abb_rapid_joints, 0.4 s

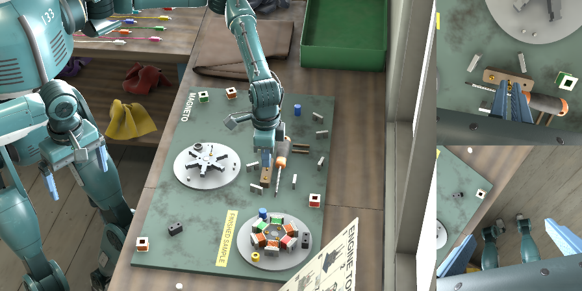R joints 101 31 -93 108 -80 90 -103, 408 -84 257, 0 0 -100, 0 -100 0, 110. L joints 83 58 -105 85 88 -69 -112, 487 375 65, 1 1 -100, -65 76 0, 8. Torso joints 392. Base. Camera 1441 -524 1301, -58 46 -67, 65 76 -5
T_ROB_R: MoveAbsJ [101.3,31.0,-92.6,108.1,-79.8,90.1,-103.1], vmax, fine, tool0;
T_ROB_R: g_MoveTo 110.0;
T_ROB_L: MoveAbsJ [83.4,58.3,-105.4,84.6,87.8,-68.7,-112.3], vmax, fine, tool0;
T_ROB_L: g_MoveTo 7.9;
Set_torso [392.4];
Set_base [0.0,0.0,0.0];

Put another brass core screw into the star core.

T_ROB_R: MoveAbsJ [101.2,31.0,-92.6,108.1,-79.9,90.0,-103.1], vmax, fine, tool0;
T_ROB_L: MoveAbsJ [85.8,61.0,-105.0,91.5,87.0,-71.0,-78.2], vmax, fine, tool0;
T_ROB_L: g_MoveTo 0.0;
Set_base [0.0,-0.1,0.0];
